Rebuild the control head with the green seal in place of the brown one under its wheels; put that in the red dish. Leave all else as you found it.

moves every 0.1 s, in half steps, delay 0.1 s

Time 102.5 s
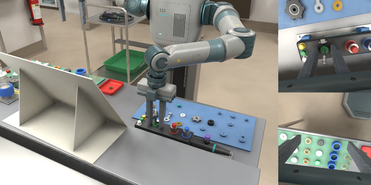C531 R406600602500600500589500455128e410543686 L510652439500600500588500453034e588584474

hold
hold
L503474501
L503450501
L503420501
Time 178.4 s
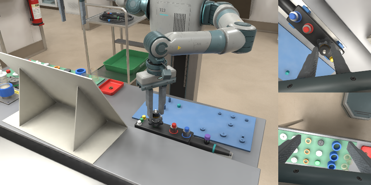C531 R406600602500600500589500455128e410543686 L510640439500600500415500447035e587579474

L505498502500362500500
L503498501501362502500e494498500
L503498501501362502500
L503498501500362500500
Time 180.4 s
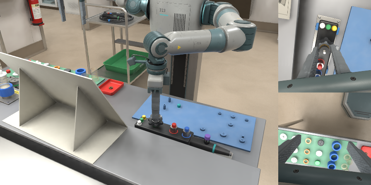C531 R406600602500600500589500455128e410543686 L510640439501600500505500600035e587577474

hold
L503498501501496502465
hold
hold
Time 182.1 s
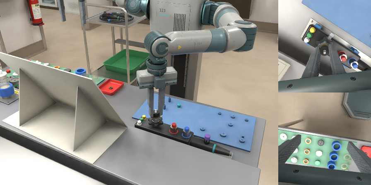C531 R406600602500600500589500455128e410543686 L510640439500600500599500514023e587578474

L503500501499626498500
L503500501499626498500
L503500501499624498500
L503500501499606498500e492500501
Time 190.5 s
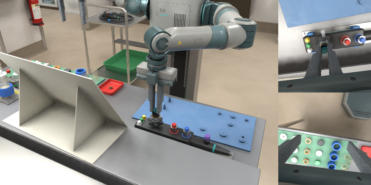C531 R406600602500600500589500455128e410543686 L510636439500600500588500453015e587575474

L503516501
hold
L503516501
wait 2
L503510501
L503504501
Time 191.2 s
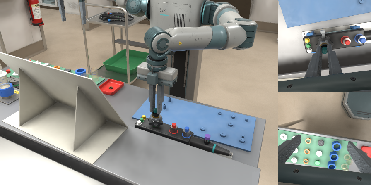C531 R406600602500600500589500455128e410543686 L510636439500600500588500453015e587576474

L503500501
L503496501
L503494501
hold
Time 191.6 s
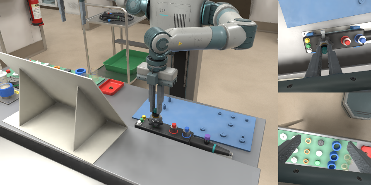C531 R406600602500600500589500455128e410543686 L510636439500600500588500453015e587576474

hold
L503494501500500500519
hold
L503496501
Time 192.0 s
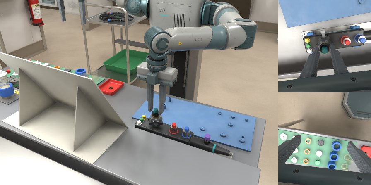C531 R406600602500600500589500455128e410543686 L510636439500600500588500453034e587576474

hold
L503488501
L503464501
L507432512
L517404528
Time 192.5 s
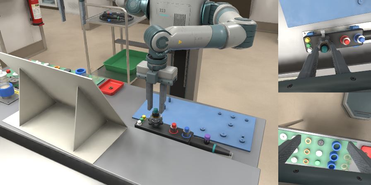C531 R406600602500600500589500455128e410543686 L510634439500600500588500453034e587575475

L532402554500500500540e538446505
L547418583500500500540
L559440604500500500540
L564454612500500500540
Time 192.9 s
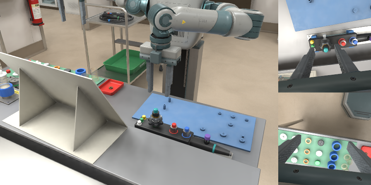C531 R406600602500600500589500455128e410543686 L513618446500600500588500453070e593566475

L559466604502500499540
L547474585502500499519e549484505
L532484556
L518492531
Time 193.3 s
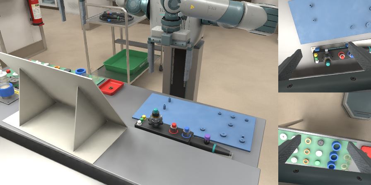C531 R406600602500600500589500455128e410543686 L523612464500600498588500453128e606563476

hold
hold
hold
hold
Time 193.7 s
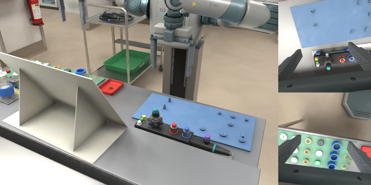C531 R406600602500600500589500455128e410543686 L525611467500600499588500453128e608562476

hold
hold
hold
hold
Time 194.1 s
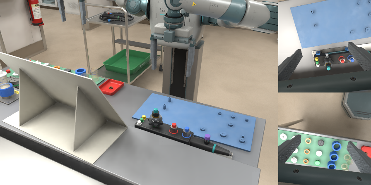C531 R406600602500600500589500455128e410543686 L525611468500600500588500453128e608562476

L503498501
hold
hold
hold
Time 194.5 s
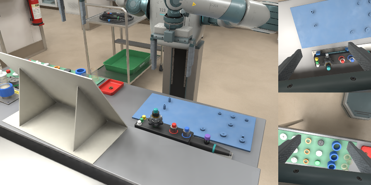C531 R406600602500600500589500455128e410543686 L525611468500600500588500453128e608562476

done
